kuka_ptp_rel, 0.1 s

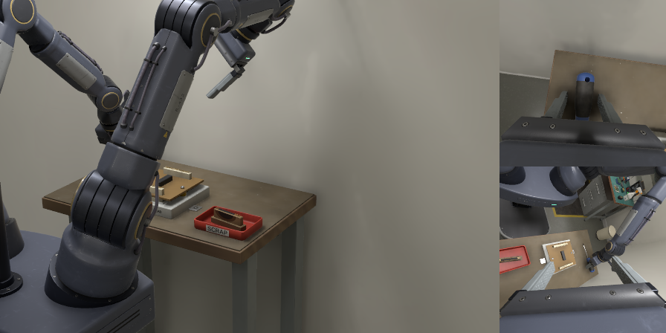R joints -18 32 -19 62 33 102 11, 486 -89 314, -26 66 -70, 17 75 64, 110. L joints -13 43 -13 95 -35 23 33, 591 190 17, 41 3 -91, 5 -100 0, 58. Torso joints 490. Base. Camera -914 -1062 769, 80 48 -37, 52 -86 0

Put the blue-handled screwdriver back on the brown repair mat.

R: PTP_REL {A1 -0.01, A2 -0.04, A3 0.00, A4 0.05, A5 -0.01, A6 -0.02, A7 -0.01}
L: PTP_REL {A1 -0.36, A2 -0.90, A3 -0.02, A4 0.56, A5 0.06, A6 0.44, A7 -0.01}
